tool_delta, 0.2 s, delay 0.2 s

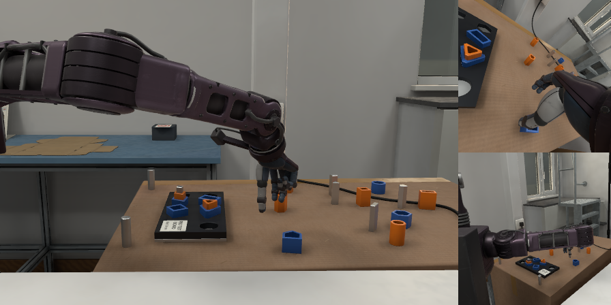R 81 237 751, -1 100 0, 50 0 87, 60, tips 13 3 105, 20 76 105, 5 76 105, -8 34 56, -18 33 50. Base. Camera 321, 0 19 98, 100 -1 0

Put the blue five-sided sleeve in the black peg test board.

R452492522500499464501t500500500i500500500m500500500l499500500 B500500500
